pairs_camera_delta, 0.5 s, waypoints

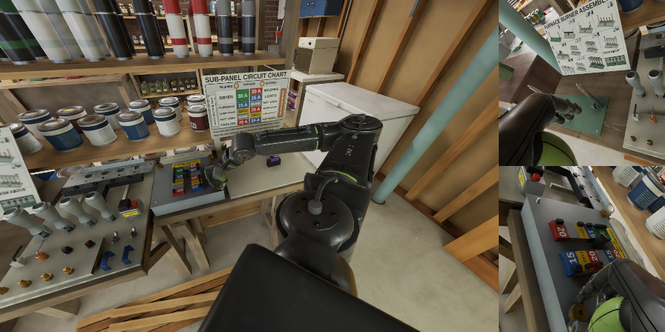R -117 73 616, -1 77 64, -88 -31 36, 8, tips 13 31 124, 17 63 125, 7 44 63, -10 41 57, -22 41 51. L -550 125 184, 0 77 64, 88 31 -37, 96, tips 15 12 123, 21 -106 124, 4 -106 125, -13 -107 122, -28 -104 102. Base. Head -61 40. Camera 1360, 0 -77 -64

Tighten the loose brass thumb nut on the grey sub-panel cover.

R: position x=+2 y=-3 z=+3 rotation rx=+0.4 ry=+2.5 rz=+1.5 grip=-8 thumb thumb_x=+5 thumb_y=+29 thumb_z=-13 index index_x=+4 index_y=-31 index_z=-14 middle middle_x=+0 middle_y=+0 middle_z=+0 ring ring_x=-1 ring_y=+1 ring_z=-1 little little_x=+0 little_y=+0 little_z=+0 | L: position x=+0 y=-1 z=+1 | base forward=+0 left=+0 turn_left=-0.1
